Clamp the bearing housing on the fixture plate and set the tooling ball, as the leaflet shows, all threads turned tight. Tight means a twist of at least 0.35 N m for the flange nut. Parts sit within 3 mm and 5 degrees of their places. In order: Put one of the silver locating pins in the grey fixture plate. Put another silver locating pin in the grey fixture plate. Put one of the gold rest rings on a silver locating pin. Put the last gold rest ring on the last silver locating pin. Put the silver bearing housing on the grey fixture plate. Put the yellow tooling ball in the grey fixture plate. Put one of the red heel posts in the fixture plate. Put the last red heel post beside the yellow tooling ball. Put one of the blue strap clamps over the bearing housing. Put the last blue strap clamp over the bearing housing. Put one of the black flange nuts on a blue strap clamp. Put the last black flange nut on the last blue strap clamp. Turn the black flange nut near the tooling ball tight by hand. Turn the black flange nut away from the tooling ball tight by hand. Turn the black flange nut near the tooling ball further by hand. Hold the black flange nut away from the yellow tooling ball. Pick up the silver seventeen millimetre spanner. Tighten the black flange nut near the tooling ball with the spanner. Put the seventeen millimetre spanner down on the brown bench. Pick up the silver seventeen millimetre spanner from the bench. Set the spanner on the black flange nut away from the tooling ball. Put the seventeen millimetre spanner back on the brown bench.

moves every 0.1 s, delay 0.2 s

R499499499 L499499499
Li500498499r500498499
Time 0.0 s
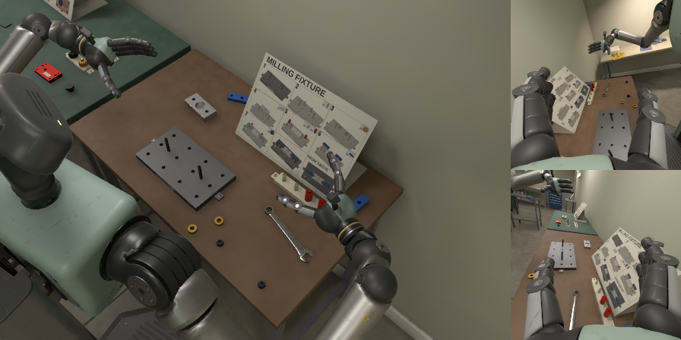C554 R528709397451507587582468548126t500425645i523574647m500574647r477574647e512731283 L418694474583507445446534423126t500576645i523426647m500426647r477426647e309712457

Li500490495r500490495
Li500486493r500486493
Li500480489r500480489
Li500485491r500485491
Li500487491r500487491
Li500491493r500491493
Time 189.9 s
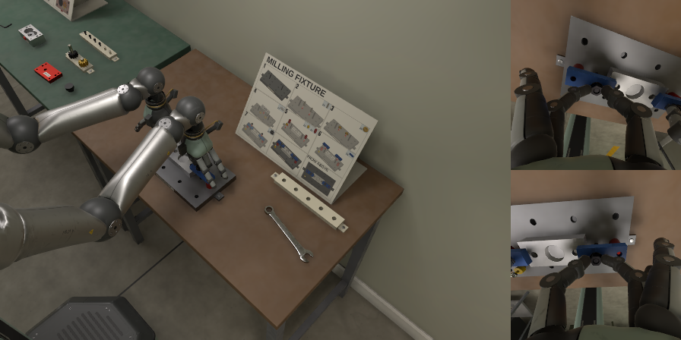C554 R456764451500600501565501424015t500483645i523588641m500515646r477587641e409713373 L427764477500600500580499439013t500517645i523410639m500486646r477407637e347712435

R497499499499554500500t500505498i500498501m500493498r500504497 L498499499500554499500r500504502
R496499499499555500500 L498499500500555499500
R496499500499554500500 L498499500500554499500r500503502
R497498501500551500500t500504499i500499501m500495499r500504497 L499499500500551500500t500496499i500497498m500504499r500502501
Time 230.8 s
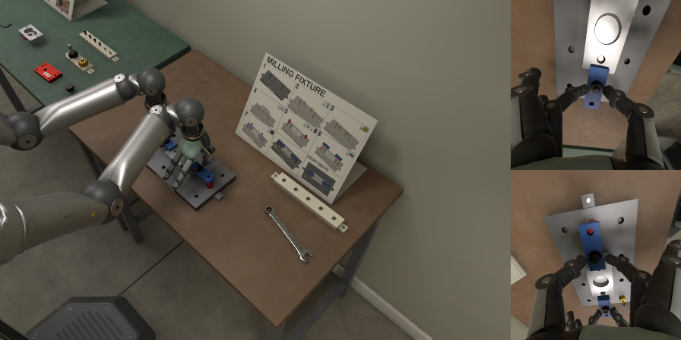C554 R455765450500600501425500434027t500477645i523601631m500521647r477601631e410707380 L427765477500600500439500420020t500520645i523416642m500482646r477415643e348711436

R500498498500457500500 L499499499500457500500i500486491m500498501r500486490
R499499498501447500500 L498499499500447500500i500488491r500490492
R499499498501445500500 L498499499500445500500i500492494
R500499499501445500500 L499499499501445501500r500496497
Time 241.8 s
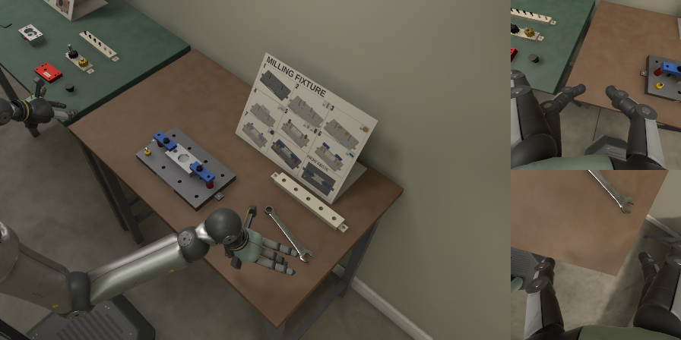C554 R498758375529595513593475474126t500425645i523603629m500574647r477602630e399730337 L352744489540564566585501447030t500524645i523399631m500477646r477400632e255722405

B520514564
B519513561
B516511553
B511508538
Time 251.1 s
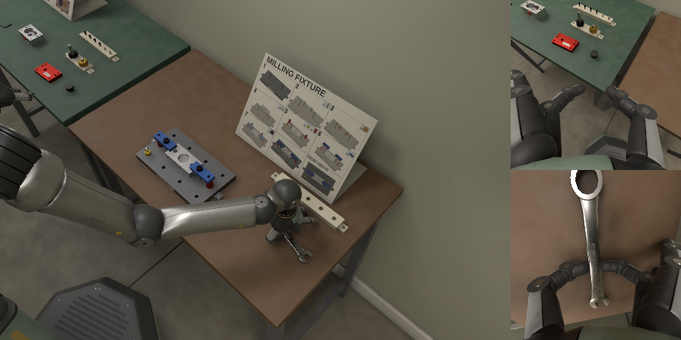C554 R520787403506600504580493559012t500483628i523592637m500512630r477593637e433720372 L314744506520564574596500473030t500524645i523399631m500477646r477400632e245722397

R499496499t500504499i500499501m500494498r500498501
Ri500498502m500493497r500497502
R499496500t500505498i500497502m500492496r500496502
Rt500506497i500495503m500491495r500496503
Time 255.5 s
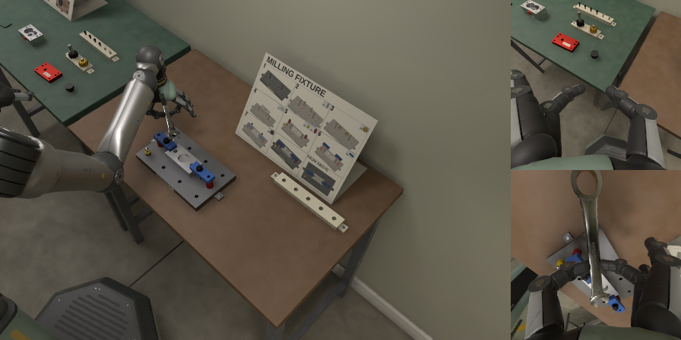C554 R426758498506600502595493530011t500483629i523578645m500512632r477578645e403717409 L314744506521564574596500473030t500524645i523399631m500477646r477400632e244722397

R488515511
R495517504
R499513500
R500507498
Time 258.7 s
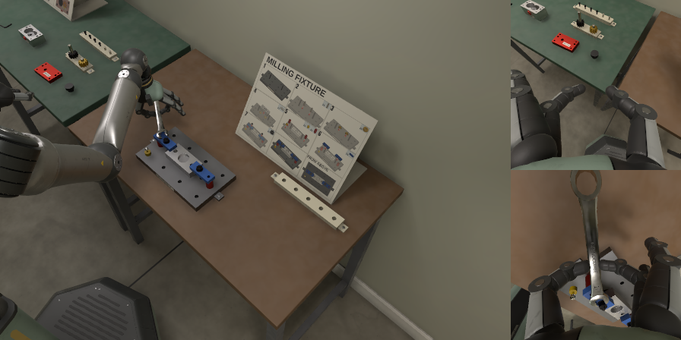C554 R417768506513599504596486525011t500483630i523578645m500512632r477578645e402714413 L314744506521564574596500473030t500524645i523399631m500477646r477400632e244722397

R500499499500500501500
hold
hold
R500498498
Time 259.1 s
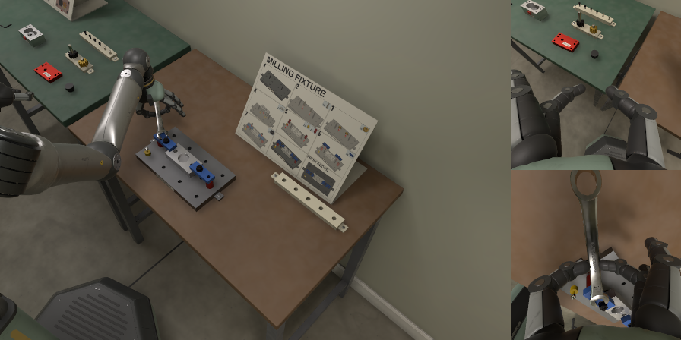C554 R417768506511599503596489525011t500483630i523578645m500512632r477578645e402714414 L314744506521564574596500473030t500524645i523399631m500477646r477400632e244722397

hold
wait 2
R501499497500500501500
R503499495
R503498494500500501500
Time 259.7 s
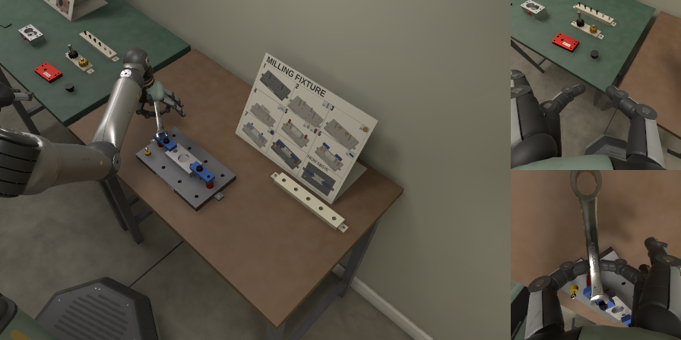C554 R417768506510599503596489525011t500483630i523578645m500512632r477578645e402714414 L314744506521564574596500473030t500524645i523399631m500477646r477400632e244722397

R503498494
R503499494
R503499494
hold
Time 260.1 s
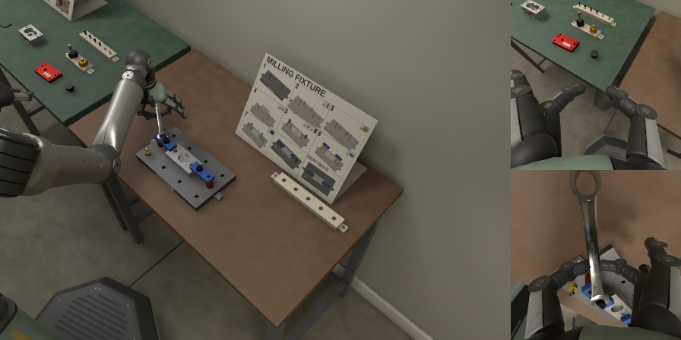C554 R418768504509600503596490525011t500483630i523578645m500512631r477578645e402715413 L314744506521564574596500473030t500524645i523399631m500477646r477400632e244722397

R501499497
hold
hold
hold
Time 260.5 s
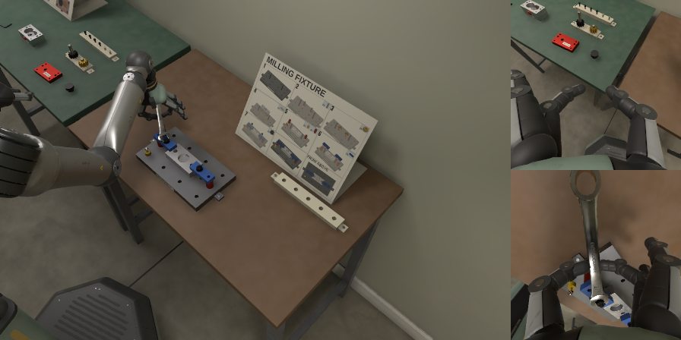C554 R419768503509600503596490525011t500483630i523578645m500512631r477578645e402716411 L314744506521564574596500473030t500524645i523399631m500477646r477400632e244722397

R502499497
R503499494
R504499493500501501500
R504499494
R503499496500501500500
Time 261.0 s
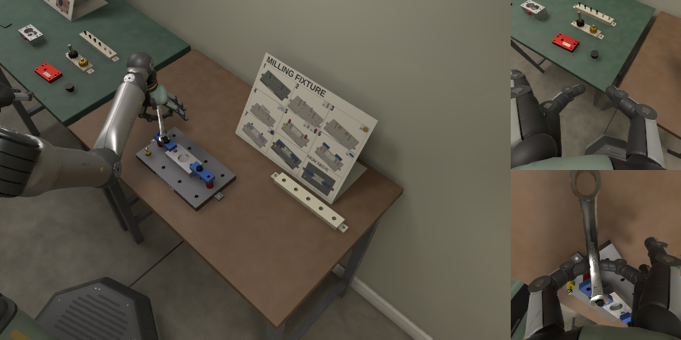C554 R420768502509600503597491525011t500483630i523578645m500512631r477578645e402717410 L314744506521564574596500473030t500524645i523399631m500477646r477400632e244722397

R503500498500503500500m500486491
R504500498500504500500
R504500499500504500500
R505500499500505500500
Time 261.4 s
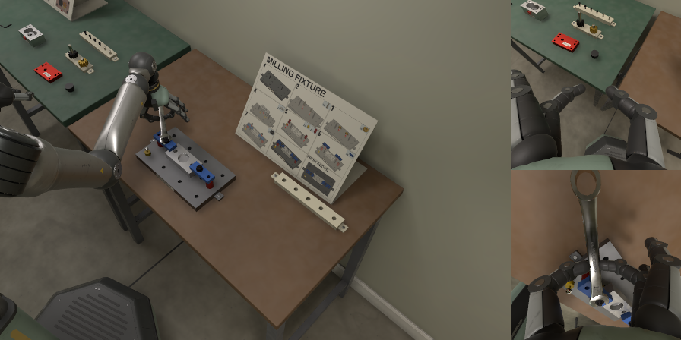C554 R421768501508600503597491522011t500483630i523578645m500511631r477578645e402717410 L314745506521564574596500473030t500524645i523399631m500477646r477400632e244722397

R505500499500505500500
R504500498500504500500
R503499498500503500500
R502499498
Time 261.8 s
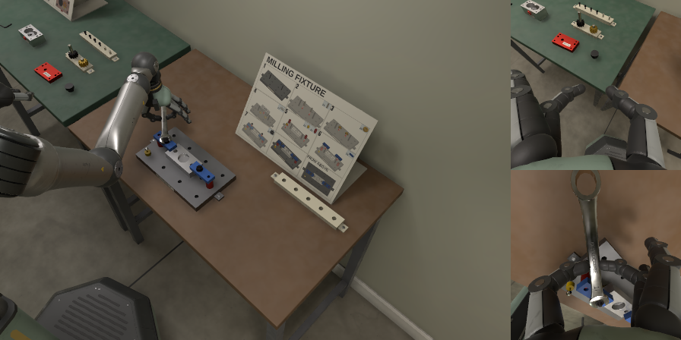C554 R423769502508600502598491515011t500483630i523578645m500511631r477578645e403716411 L314744506521564574596500473030t500524645i523399631m500477646r477400632e244722397

hold
hold
R504499498500505500500
R508499498500509500500
R509500498500510500500
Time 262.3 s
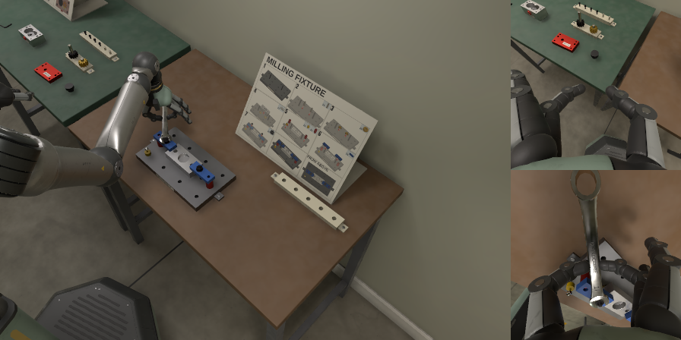C554 R423768502509600502599491513011t500483630i523578645m500511631r477578645e403716411 L314745506521564574596500473030t500524645i523399631m500477646r477400632e244722397

R509500498500510500500
R509499498500510500500
R509499497501510500500
R508499497501510500500
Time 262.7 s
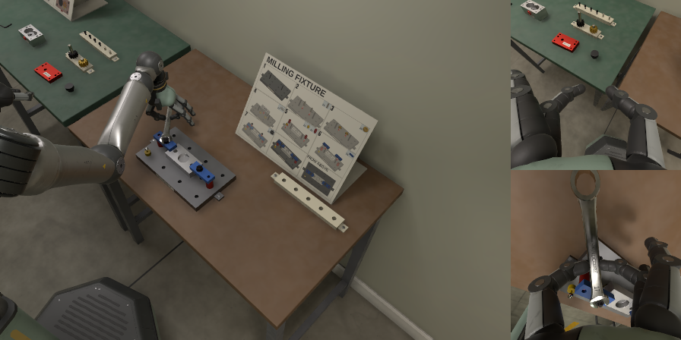C554 R426769502509600500600491499011t500483630i523578645m500511631r477578645e404715412 L314745506521564574596500473030t500524645i523399631m500477646r477400632e244722397

R508499497500510500500
R509499496500510500500
R509500496500510500500
R508500496500510500500
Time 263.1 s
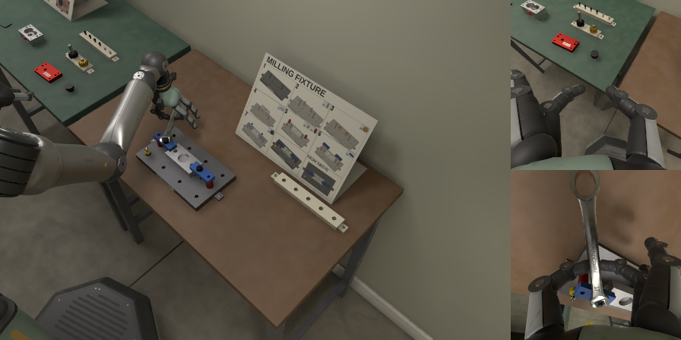C554 R430769502509600500598492485011t500483630i523578645m500511631r477578645e406714413 L314745506521564574596500473030t500524645i523399631m500477646r477400632e244722397

R508499496500510500500
hold
R502499497500502500500t500509495m500487491
hold
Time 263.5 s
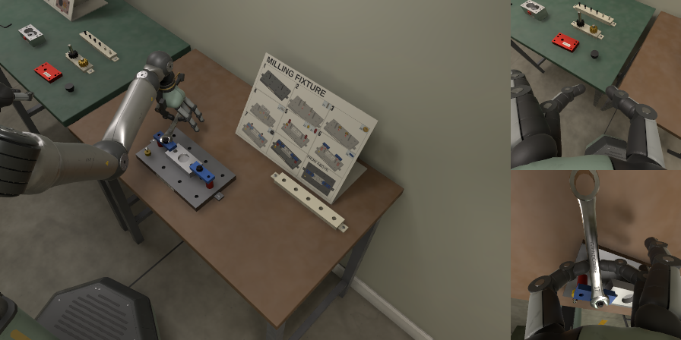C554 R433769501508600498595492470011t500483630i523578645m500511631r477578645e407713414 L314745506521564574596500473030t500524645i523399631m500477646r477400632e244722397

hold
R504499497500504500500
R506499495500508500500
R507499495501509500500
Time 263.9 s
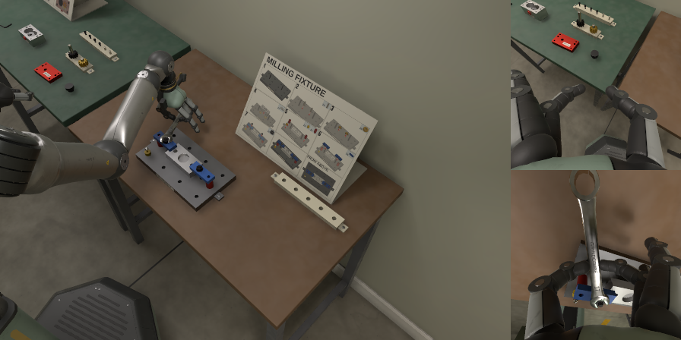C554 R434769501508600498594492468011t500483630i523578645m500511631r477578645e407713414 L314745506521564574596500473030t500524645i523399631m500477646r477400632e244722397

R507500495500508500500
R507500495500509499500
R507499494500509499500
R507499494500509500500
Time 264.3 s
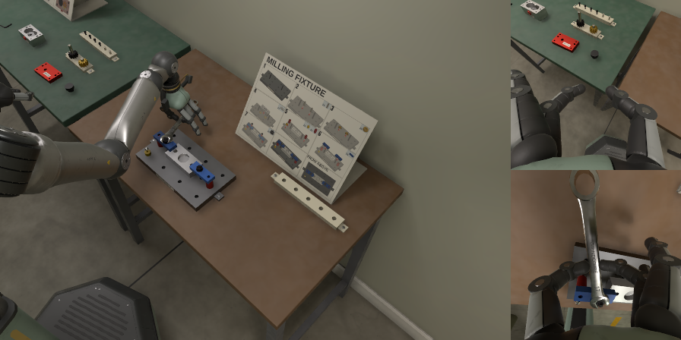C554 R437769500508600497589492456011t500483630i523578645m500511631r477578645e408712414 L314744506521564574596500473030t500524645i523399631m500477646r477400632e244722397

R507499494500509500500
R506499494500509500500
R506499494501508500500
R504500495501505500500
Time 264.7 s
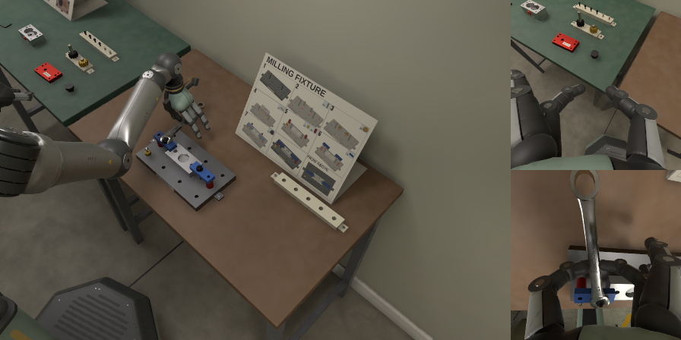C554 R439769498507600496583491444011t500483630i523578645m500511631r477578645e409712414 L314745506521564574596500473030t500524645i523399631m500477646r477400632e244722397

hold
hold
R503499496500504500500
R506499493500508500500
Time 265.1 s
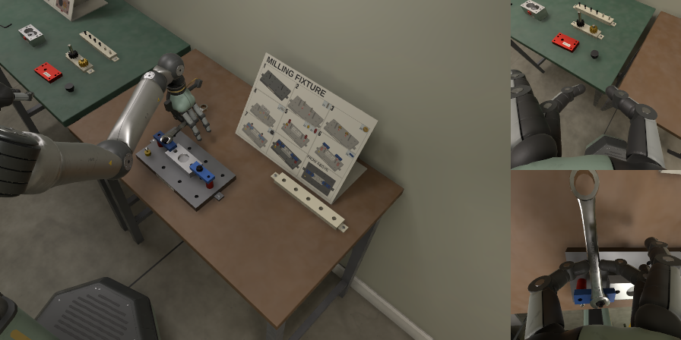C554 R441769497507600496579492439011t500483630i523578645m500511631r477578645e410712414 L314744506521564574596500473030t500524645i523399631m500477646r477400632e244722397

R507499492500510500500
R507500492500510500500t500509494m500488492
R506500492500510500500
R506499491500510500500
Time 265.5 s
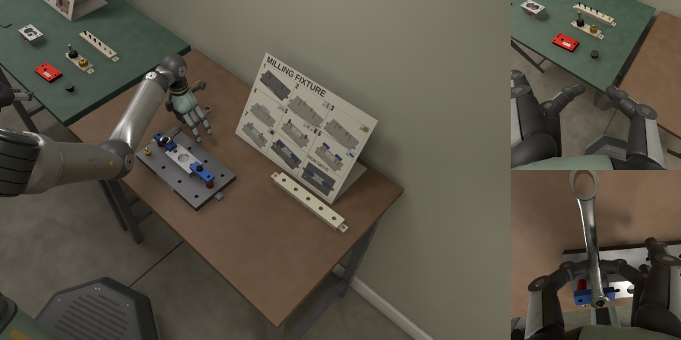C554 R443769496506600495572492431011t500483630i523578645m500511631r477578645e410712414 L314745506521564574596500473030t500524645i523399631m500477646r477400632e244722397

R506499491500511500500
R506500491500510500500
R504500493500506500500
hold
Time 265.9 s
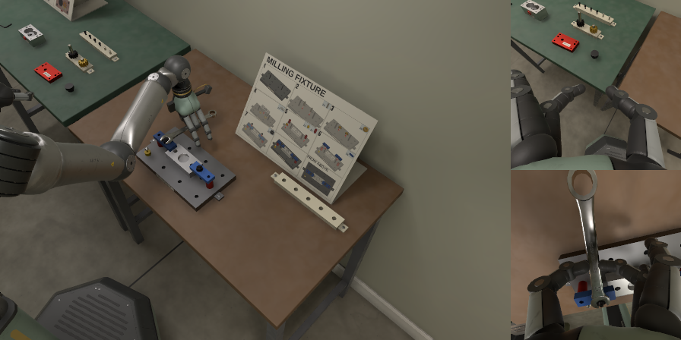C554 R445769493505600494560492420011t500482630i523578645m500511631r477578645e412713413 L314745506521564574596500473030t500524645i523399631m500477646r477400632e244722397

hold
hold
R500500498500499499500
R499500499500497499500
R499499499500497500500
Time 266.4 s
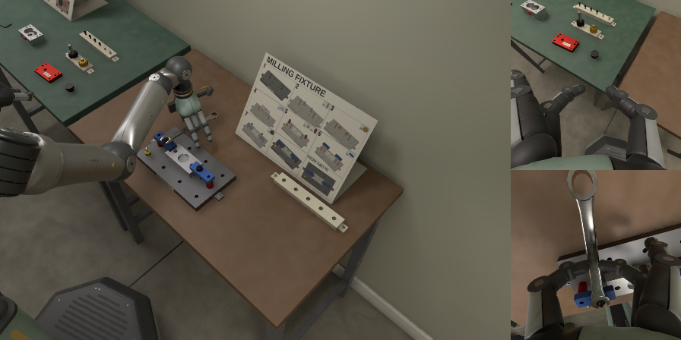C554 R445769492505600494558492419011t500482630i523578645m500511631r477578645e412713412 L314745506521564574596500473030t500524645i523399631m500477646r477400632e244722397

R499499500500497500500
R498500500500497500500
R498499501501497500500
R499498501
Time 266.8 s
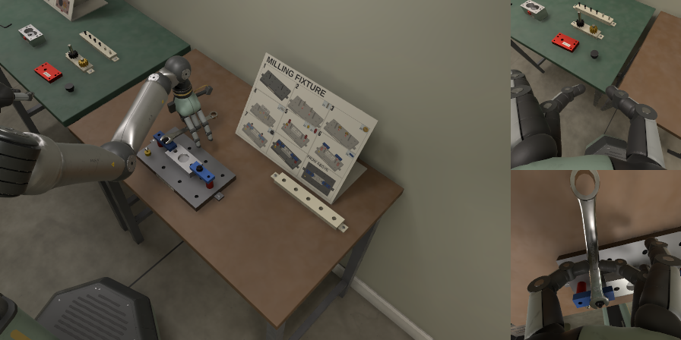C554 R445769493506600493562491422011t500482630i523578645m500511631r477578645e412712413 L314744506521564574596500473030t500524645i523399631m500477646r477400632e244722397

R500497501
R501496502500499500500
R503496504
R504496505
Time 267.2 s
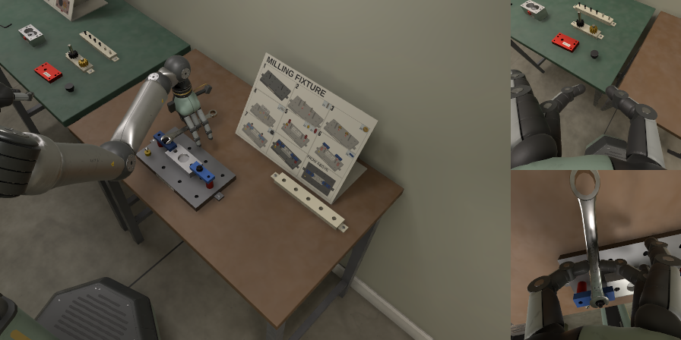C554 R445769494506600494563492423011t500482629i523578645m500511631r477578645e411712413 L314744506521564574596500473030t500524645i523399631m500477646r477400632e244722397

R504497505
R504497505
R505496506
R505494506
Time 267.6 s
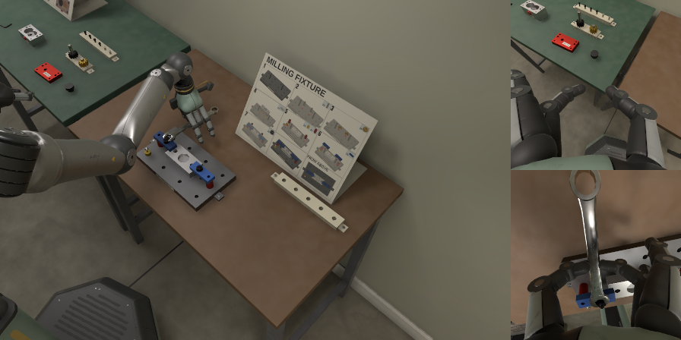C554 R447768496506600494564492423011t500483629i523578645m500511631r477578645e412710416 L314744506521564574596500473030t500524645i523399631m500477646r477400632e244722397

R504492505
R502489502501499500500
R501489497501497500500m500488494
R502492493500494500500
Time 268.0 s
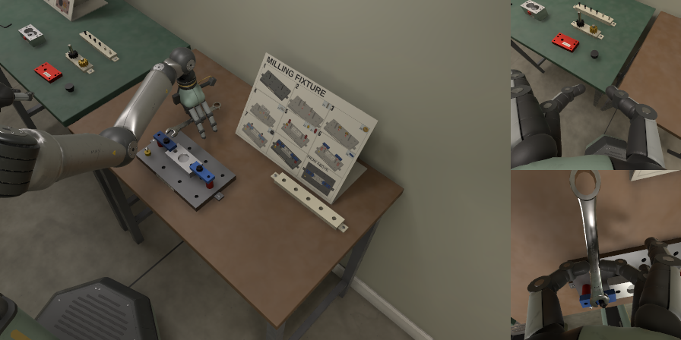C554 R449766499506600494564492423011t500483629i523578645m500511631r477578645e413707419 L314744506521564574596500473030t500524645i523399631m500477646r477400632e244722397

R503496490500489500500
R504498488500485501500
R504499486500483501500m500486491
R505499484500480501500
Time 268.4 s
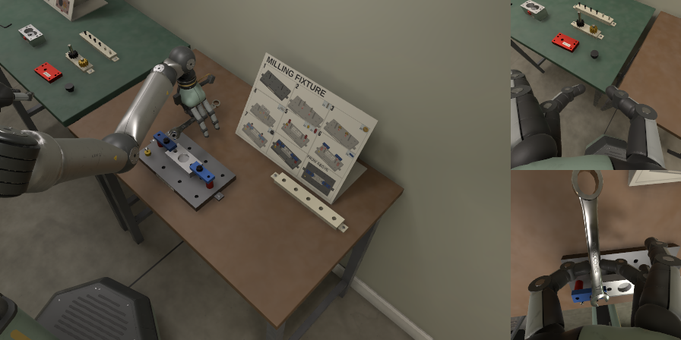C554 R449763497507600495573492432010t500484628i523578645m500512633r477578645e414709416 L314744506521564574596500473030t500524645i523399631m500477646r477400632e244722397

R505499482500478501500
R505499482501478500500
R505499483500478500500
R505499484500479500500
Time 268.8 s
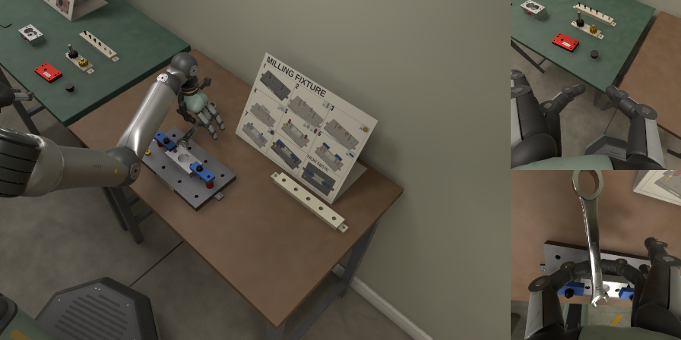C554 R452763489507600498592493462010t500484628i523578645m500512633r477578645e414716407 L314744506521564574596500473030t500524645i523399631m500477646r477400632e244722397

R505498485500482500500
R504499487500484500500
R503500490500487501500
R501504493500492501500
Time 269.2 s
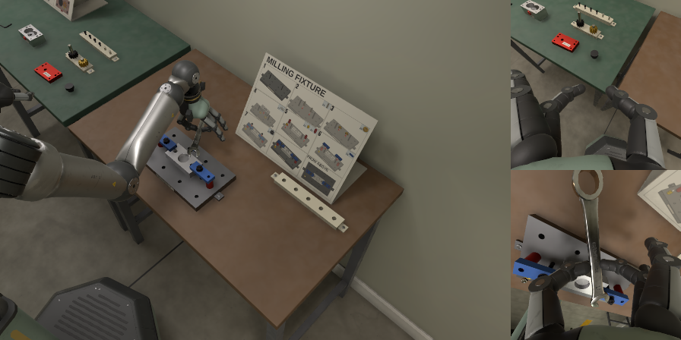C554 R454763484508600500599492487010t500484628i523578645m500512633r477578645e414719402 L314744506521564574596500473030t500524645i523399631m500477646r477400632e244722397

R500507496500496500500t500506497m500485489
hold
hold
R500499499
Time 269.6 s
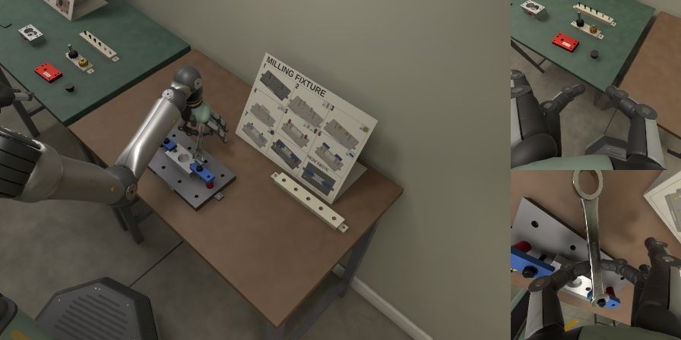C554 R455765481507600500600493498010t500484628i523578645m500512633r477578645e413720400 L314744506521564574596500473030t500524645i523399631m500477646r477400632e244722397

hold
hold
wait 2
R499493499
R501488499
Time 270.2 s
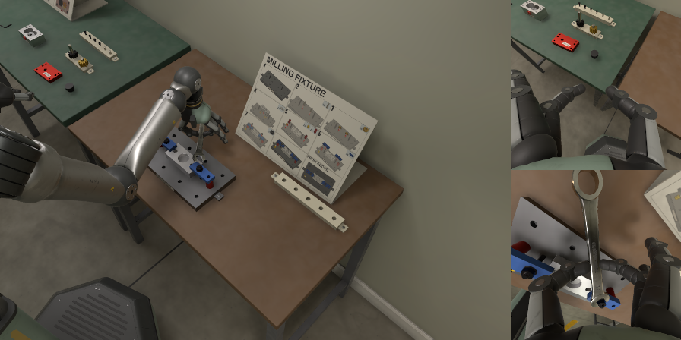C554 R455766481507600500600493498010t500484628i523578645m500512633r477578645e413720400 L314744506521564574596500473030t500524645i523399631m500477646r477400632e244722397

R506488499
R513492498500501500500
R522498498500502500500
R530503497500502500500
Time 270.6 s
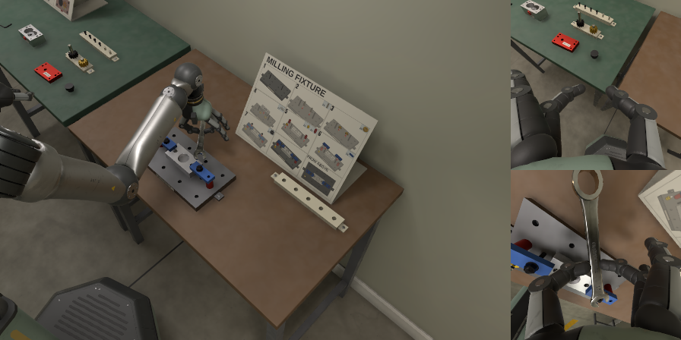C554 R457762481507600500600493497010t500484628i523578645m500512633r477578645e414719401 L314744506521564574596500473030t500524645i523399631m500477646r477400632e244722397

R535507493500503500500
R536509487500504500500
R532511478500505500500
R528511471501505499500
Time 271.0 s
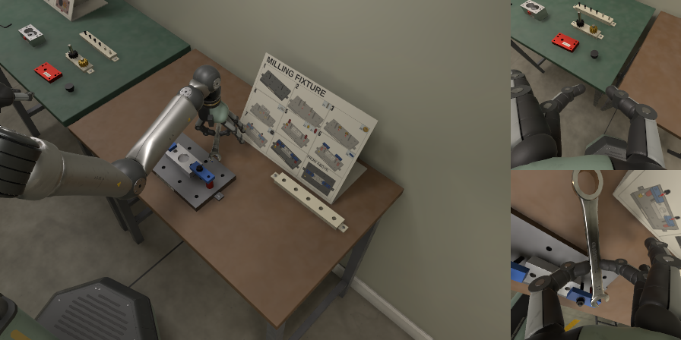C554 R470764479507600500600493493010t500484628i523578645m500512633r477578645e419717402 L314744506521564574596500473030t500524645i523399631m500477646r477400632e244722397

R522512467501505499500t500506498m500484488
R519512463500505499500
R516511462500505500500
R513512462500505500500
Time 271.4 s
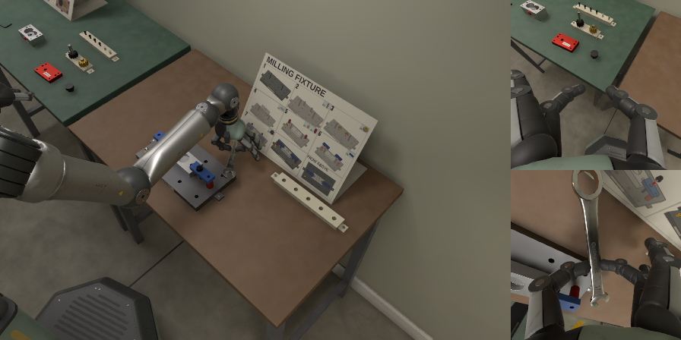C554 R482770467507600500599493486010t500484629i523578645m500512632r477578645e422718397 L314744506521564574596500473030t500524645i523399631m500477646r477400632e244722397

R512512462500505500500
R512511462499505500500
R512510464499504499500
R511510467500504499500
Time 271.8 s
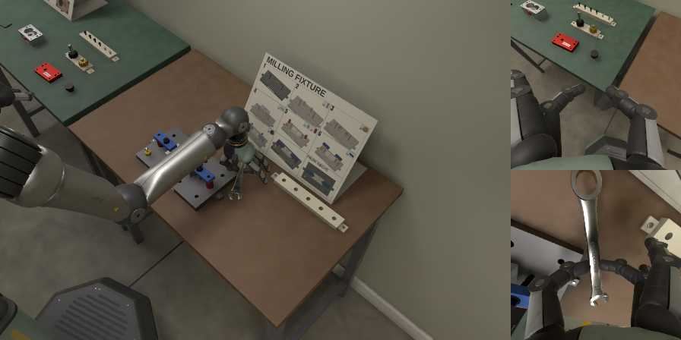C554 R488776450506600499597494478011t500483630i523578645m500512632r477578645e420722388 L314744506521564574596500473030t500524645i523399631m500477646r477400632e244722397

R508509471500504500500
R506507478500503500500
R504508486
R501509493m500486490
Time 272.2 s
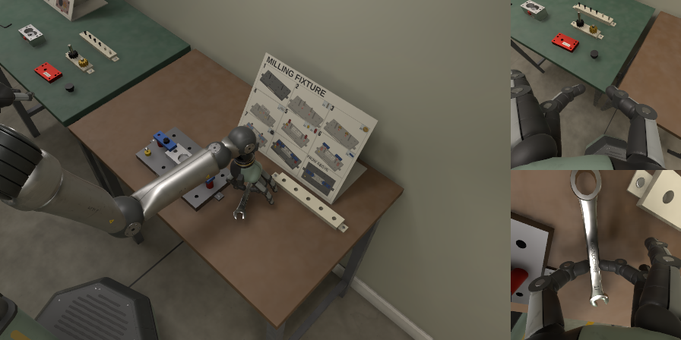C554 R493780437507600499596493473011t500483630i523578645m500511631r477578645e419725381 L314744506521564574596500473030t500524645i523399631m500477646r477400632e244722397

R499508497
R499506499
R499504499
R499502499
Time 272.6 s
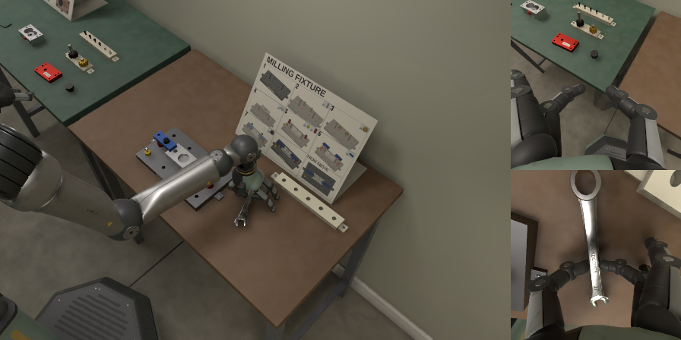C554 R494785434507600499596493472011t500483630i523578645m500511631r477578645e418726380 L314744506521564574596500473030t500524645i523399631m500477646r477400632e244722397

R499501499
R499502499
hold
hold
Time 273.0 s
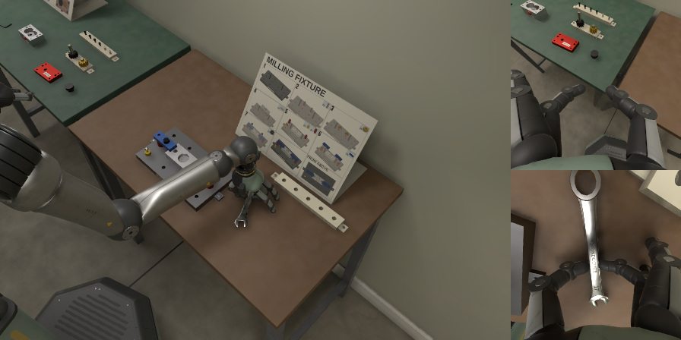C554 R494786434508600499596492472011t500483630i523578645m500511631r477578645e418726380 L314744506521564574596500473030t500524645i523399631m500477646r477400632e244722397

R500501499t500506496m500490493
Rt500502499m500496498
Rt500499500i500499500m500501500r500500501
Ri500500501r500501500
Rt500498500i500501500r500499500
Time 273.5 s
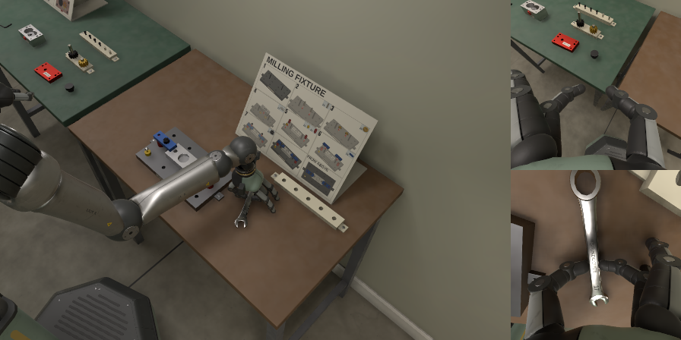C554 R494786434508600498596492472011t500482630i523579644m500511631r477579644e418726379 L314744506521564574596500473030t500524645i523399631m500477646r477400632e245722397

Ri500499500m500502500r500501499
Rt500496500i500500499m500504500r500500499
Rt500494500i500505497m500508500r500505497
Rt500494499i500512494m500509500r500512493
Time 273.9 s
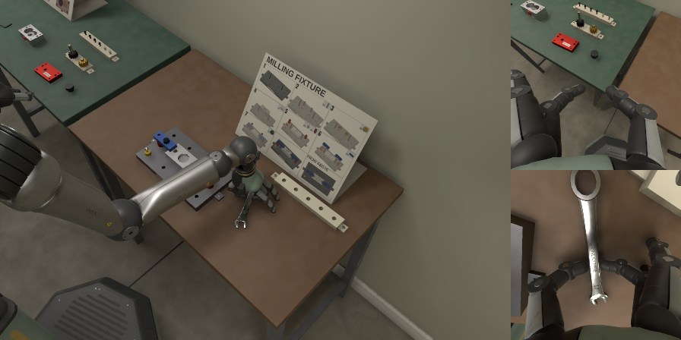C554 R494786434508600498596492472014t500481630i523579644m500513631r477579644e418726379 L314744506521564574596500473030t500524645i523399631m500477646r477400632e245722397

Rt500497499i500521487r500516491
Rr500519487
Ri500512491r500512491
hold
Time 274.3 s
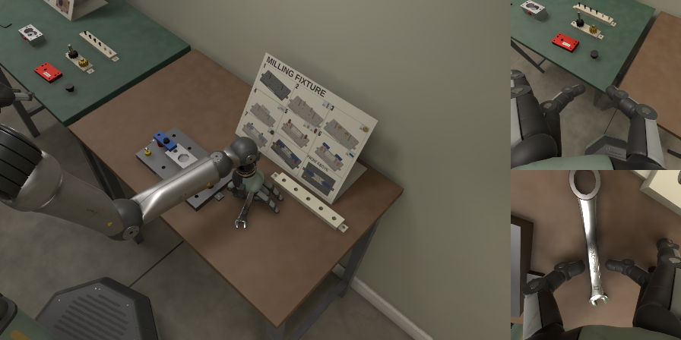C554 R494786434507600498596493472028t500476629i523594636m500521631r477592637e418726380 L314744506521564574596500473030t500524645i523399631m500477646r477400632e245722397

Rr500503498
hold
hold
hold
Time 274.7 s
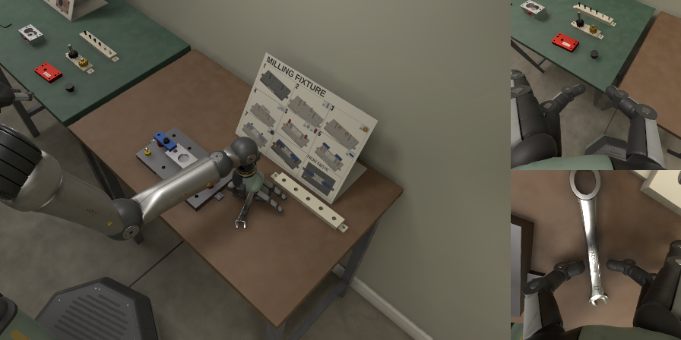C554 R494786434507600499596493472029t500476629i523602630m500522631r477603629e418726380 L314744506521564574596500473030t500524645i523399631m500477646r477400632e244722397

hold
R498499500
hold
hold
hold
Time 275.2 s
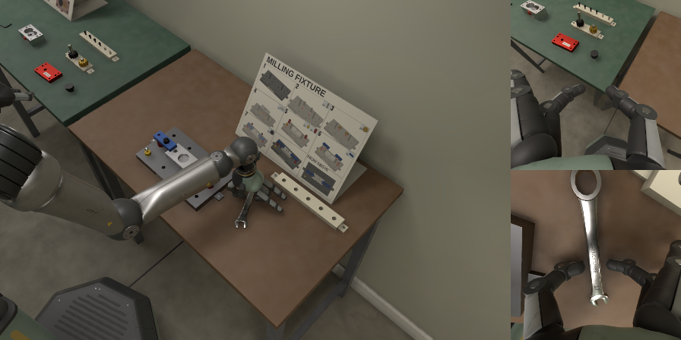C554 R494786434507600499596493472029t500476629i523602630m500522631r477603629e418726380 L314744506521564574596500473030t500524645i523399631m500477646r477400632e244722397

R499500498
R498502498500499500500
R497503498
R498502499500499500500
R499502499
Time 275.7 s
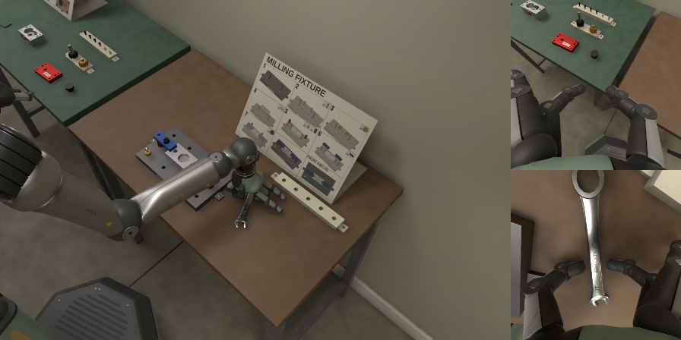C554 R493787434507600499596493473029t500476629i523602630m500522631r477603629e418726380 L314744506521564574596500473030t500524645i523399631m500477646r477400632e244722397

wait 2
Rt500501501m500498500
Rt500504501m500494500
hold
Rm500494500
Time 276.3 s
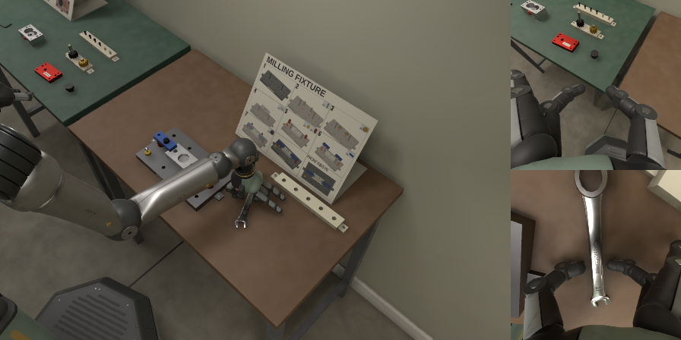C554 R493787434507600499596493473028t500477628i523602630m500522631r477603629e418726380 L314744506521564574596500473030t500524645i523399631m500477646r477400632e244722397

Rt500503501m500494500
Rm500499499
Rt500503500m500501499
Rt500503500
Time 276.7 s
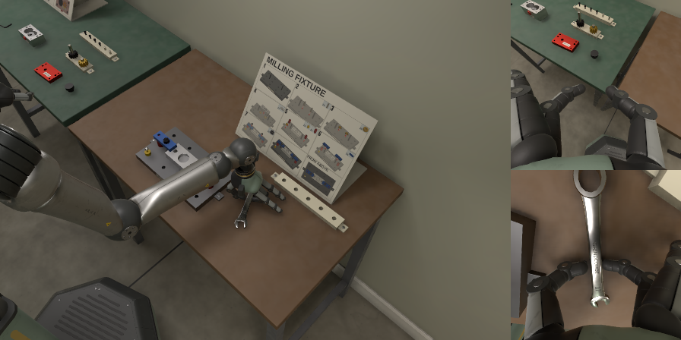C554 R493787434507600499596493473017t500481628i523602630m500515631r477603629e418726380 L314744506521564574596500473030t500524645i523399631m500477646r477400632e245722397

Rt500501499i500499501m500494498
Ri500496503m500492497r500497502
Ri500494505m500493498r500496503
Rt500501500i500494505r500496503
Rt500502500i500495504r500494505
